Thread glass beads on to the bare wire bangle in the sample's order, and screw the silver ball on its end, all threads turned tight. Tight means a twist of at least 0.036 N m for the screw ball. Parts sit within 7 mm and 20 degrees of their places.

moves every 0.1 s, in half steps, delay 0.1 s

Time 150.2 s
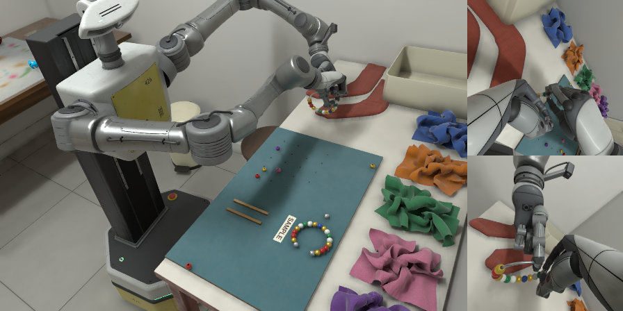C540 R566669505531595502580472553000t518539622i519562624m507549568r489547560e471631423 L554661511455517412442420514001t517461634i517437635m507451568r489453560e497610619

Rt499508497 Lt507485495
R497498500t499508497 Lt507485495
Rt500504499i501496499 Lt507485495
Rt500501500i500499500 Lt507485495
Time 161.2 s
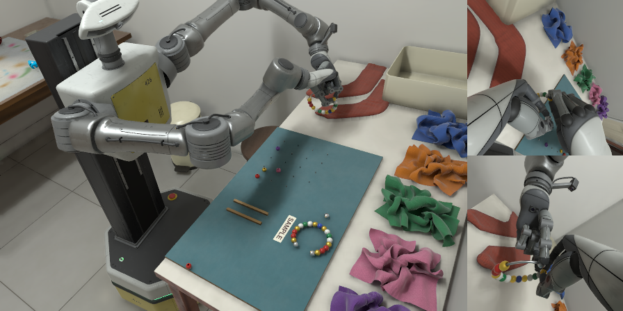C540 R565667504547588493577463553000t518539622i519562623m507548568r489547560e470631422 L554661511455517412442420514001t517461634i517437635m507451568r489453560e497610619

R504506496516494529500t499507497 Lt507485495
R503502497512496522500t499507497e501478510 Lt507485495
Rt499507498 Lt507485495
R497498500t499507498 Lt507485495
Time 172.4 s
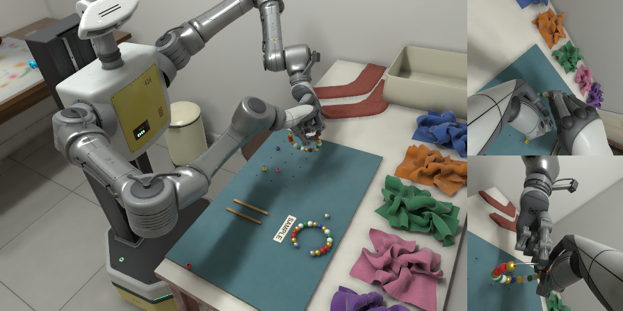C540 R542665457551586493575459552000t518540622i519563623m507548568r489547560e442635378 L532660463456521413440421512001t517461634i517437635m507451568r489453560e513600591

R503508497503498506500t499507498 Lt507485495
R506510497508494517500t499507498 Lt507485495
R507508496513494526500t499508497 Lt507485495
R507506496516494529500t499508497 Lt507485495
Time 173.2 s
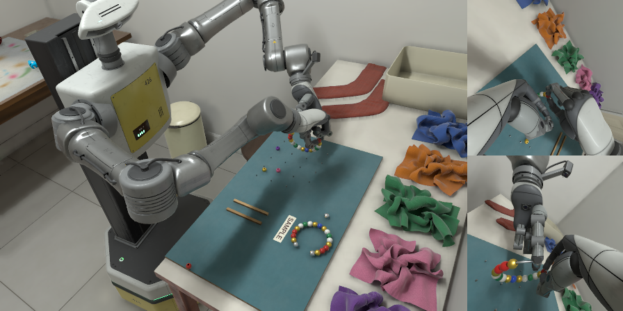C540 R544669457532594505580470552000t518540622i519563623m507548568r489547560e443626379 L532660463456521413440421512001t517461634i517437635m507451568r489453560e513600591

Rt499507498 Lt507485495
Rt500504498i501496498 Lt507485495
Rt500501500i500499500 Lt507485495
Rt500499500i500501500 Lt507485495
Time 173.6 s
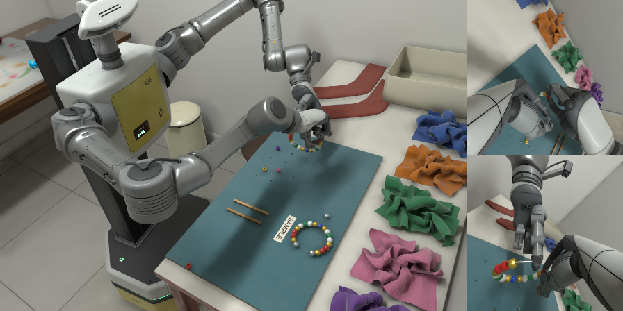C540 R544669457532594505580470552001t518539622i519563624m507548568r489547560e443626379 L532660463456521413440421512001t517461634i517437635m507451568r489453560e513600591

Lt507485495
Rt500499500i500501500 Lt507485495
Ri500501500 Lt507485495
Rt499496500i499505500 Lt507485495
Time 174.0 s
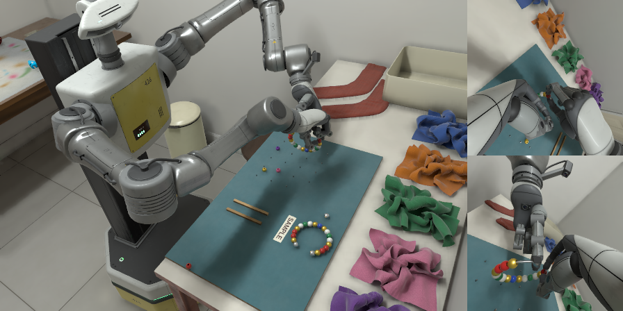C540 R544669457532594505580470552003t517537622i519565624m507548568r489547560e443626379 L532660463456521413440421512001t517461634i517437635m507451568r489453560e513600591

Rt499494500i499505500m500499505r500498505 Lt507485495
Rm500498508r500497507 Lt507485495
Rt500498500i500501500m500499509r500497507 Lt507485495
R494496500499500499500m500500507r500499506 Lt507485495
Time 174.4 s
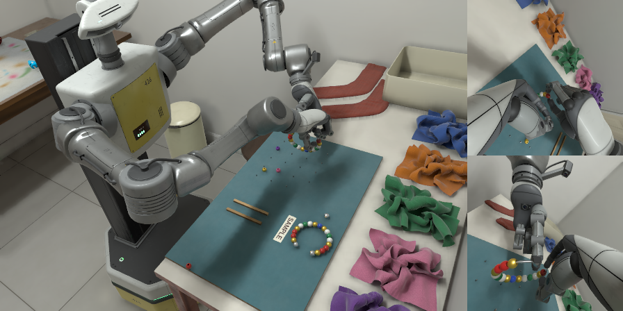C540 R544669457532594505580470552009t517532622i518570624m507546575r489544567e443626379 L532660463456521413440421512001t517461634i517437635m507451568r489453560e513600591

R490490501496500493500 Lt507485495
R486482502494502487500r500500503 Lt507485495
R483474502491504481500m500500501 Lt507485495
R475468496490504477500e485514487 Lt507485495
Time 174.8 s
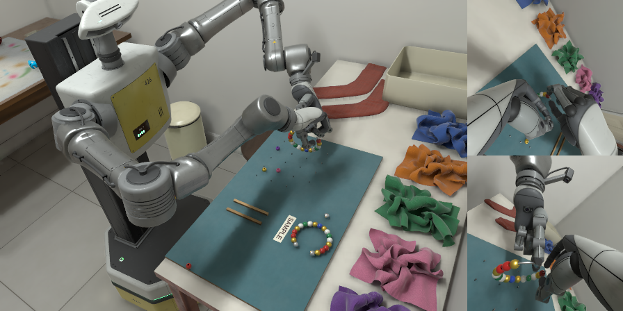C540 R542665457540592500578465552009t517532622i518570624m507547579r489543571e442628378 L532660463456521413440421512001t517461634i517437635m507451568r489453560e513600591

R463472477488504475500 Lt507485495
R454480452490502480500 Lt507485495
R445496428495500491500 Lt507485495
R438510416500496503500 Lt507485495
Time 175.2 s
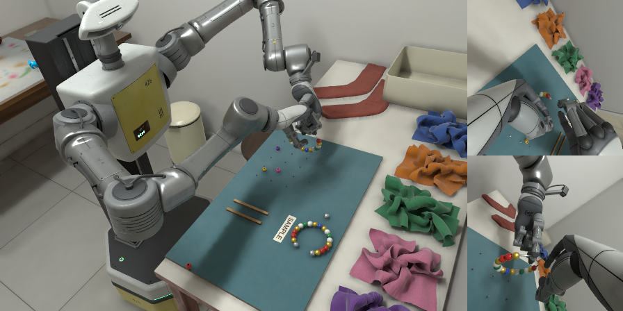C540 R534661448552585494574459554009t517532622i518570624m507547580r489543571e431631370 L532660463456521413440421512001t517461634i517437635m507451568r489453560e513601591

R430518417501494510500 Lt507485495
R424518423499492514500e406458456 Lt507485495
R420518427499492517500e407446466 Lt507485495
R419516428499490517500e406440474 Lt507485495
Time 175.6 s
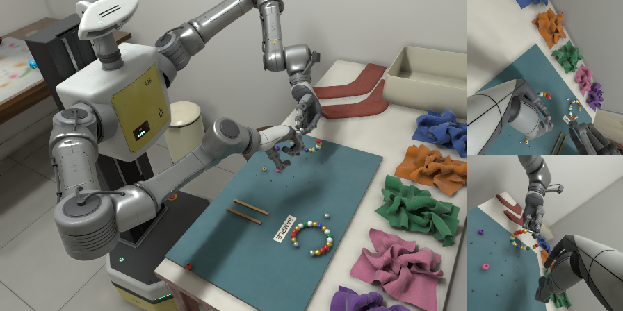C540 R518665432546589496574465557009t517532622i518570624m507547580r489543571e411625360 L532660463456521413440421512001t517461634i517437635m507451568r489453560e513600591

R419518428501490518500e405436481 Lt507485495
R419516428501490518500 Lt507485495
R417516429501490518500 Lt507485495
R420516430501490518500 Lt507485495
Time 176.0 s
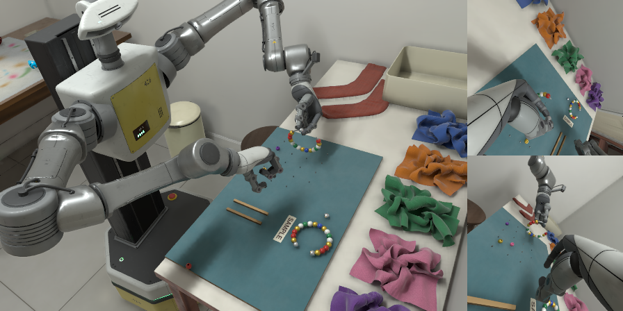C540 R501670417535594499573474563009t517532622i518570624m507547580r489543571e391612357 L532660463455521413440421512001t517461634i517437635m507451568r489453560e513601591

R420516430499492520500 Lt507485495
R420516430498492518500 Lt507485495
R418516431498492518500 Lt507485495
R420516432501490518500 Lt507485495
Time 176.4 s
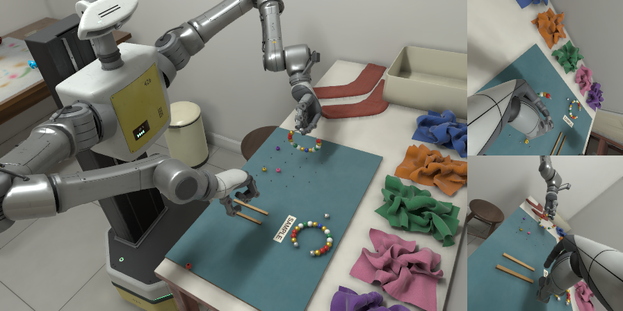C540 R484674402524597499572483568009t517532622i518570624m507547580r489543571e375604359 L532660463456521413440421512001t517461634i517437635m507451568r489453560e513601591

R420516432501490518500 Lt507485495
R420516432501490518500 Lt507485495
R420516432499490520500 Lt507485495
R424514437501490518500 Lt507485495
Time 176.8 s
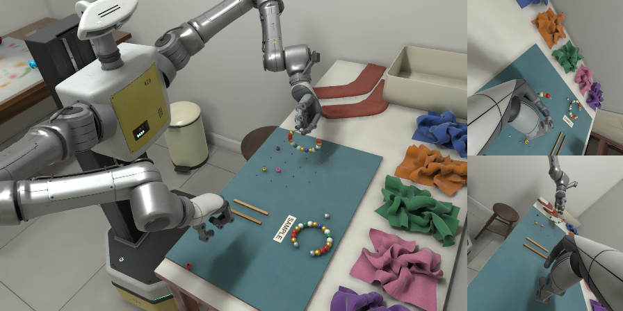C540 R467678388512599501568491573009t517532622i518569624m507547580r489543571e362606360 L532660463456521413440421512001t517461634i517437635m507451568r489453560e513601591

R431514441501492516500e470500506 Lt507485495
R443512452499492514500 Lt507485495
R455508462499494511500 Lt507485495
R470504476500496508500 Lt507485495
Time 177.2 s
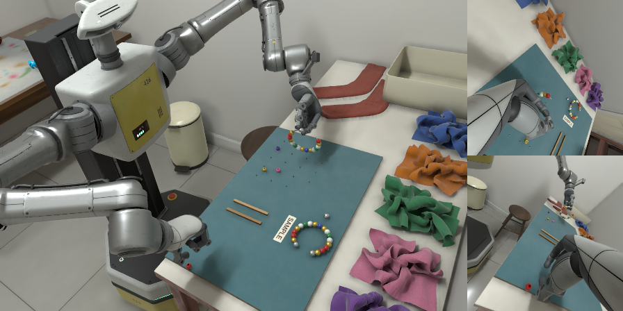C540 R454681378503600501565497576009t517532622i518570624m507547580r489543571e355606361 L532660463456521413440421512001t517461634i517437635m507451568r489453560e513601591

R485500489 Lt507485495
Lt507485495
Lt507485495
Lt507485495
Lt507485495
Lt507485495
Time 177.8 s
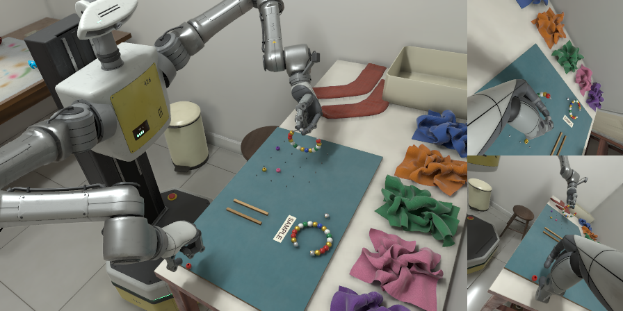C540 R452681376501600501564498577009t517532622i518570624m507547580r489543571e355606361 L532660463456521413440421512001t517461634i517437635m507451568r489453560e513601591

R500498503 Lt507485495
R501498504 Lt507485495
Lt507485495
Lt507485495
Lt507485495
R499500501 Lt507485495
R497516503 Lt507485495
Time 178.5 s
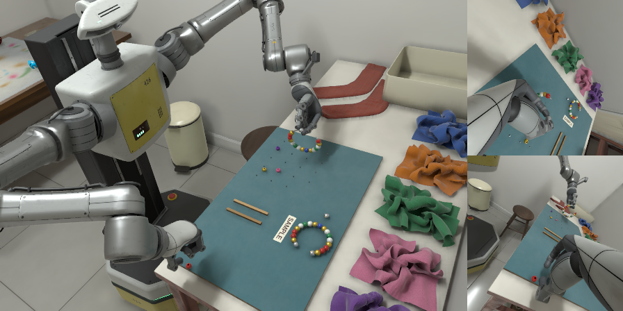C540 R452681376501600501564498577009t517532622i518570624m507547580r489543571e355606361 L532660463456521413440421512001t517461634i517437635m507451568r489453560e513600591

R498534504 Lt507485495
R498542504 Lt507485495
R500538503 Lt507485495
R499530501 Lt507485495
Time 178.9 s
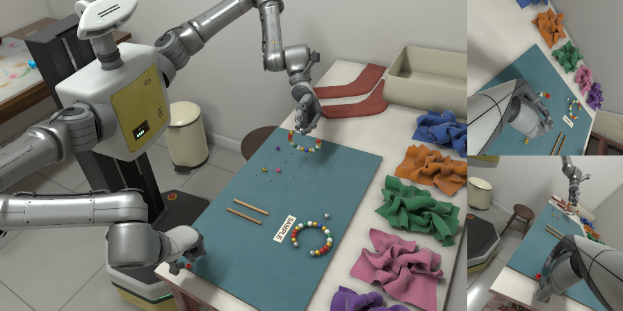C540 R452688377501600502564498577009t517532622i518570624m507547580r489543571e357608360 L532660463456521413440421512001t517461634i517437635m507451568r489453560e513601591

R499522501 Lt507485495
Lt507485495
R500502503 Lt507485495
Lt507485495
